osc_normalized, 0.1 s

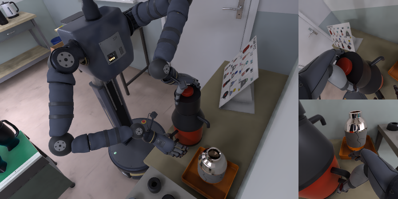R 501 -77 80, 15 66 -74, 98 -22 0, 96, tips 15 -11 123, 21 104 124, 4 105 126, -12 105 121, -28 103 103. L 496 26 307, 2 0 -100, -30 -96 -1, 96, tips 15 8 123, 21 -114 118, 4 -112 123, -13 -108 121, -29 -106 101. Camera 785 -454 860, -53 48 -70, 77 61 -17

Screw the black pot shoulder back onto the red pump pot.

[0.000, 0.000, 0.000, 0.000, 0.000, 0.000, -1.00, 0.000, 0.000, 0.000, 0.000, 0.000, 0.000, 0.000, 0.000, 0.000, 0.000, 0.000, 0.000, 0.000, 0.000, 0.000, -0.002, 0.005, 0.001, -0.001, 0.001, -0.139, -0.89, 0.000, 0.000, 0.000, 0.000, 0.000, 0.000, 0.000, 0.000, 0.000, 0.000, 0.000, 0.000, 0.000, 0.000, 0.000]
